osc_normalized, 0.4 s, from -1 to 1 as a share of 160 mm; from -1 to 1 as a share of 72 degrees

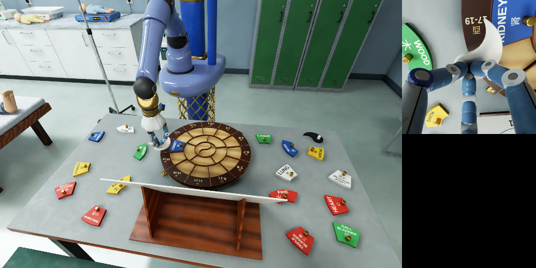R 569 127 78, -2 0 -100, 41 91 -1, 7, tips 0 -10 146, 10 5 147, -11 7 146. Base. Camera 1088 535 659, -70 -29 -65, -35 93 -3

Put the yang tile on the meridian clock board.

[-0.196, 0.591, -0.001, -0.004, 0.005, 0.013, 1.00, 0.000, 0.000, 0.000, 0.000, 0.000, 0.000, 0.000, 0.000, 0.000, 0.000, 0.000, 0.000]
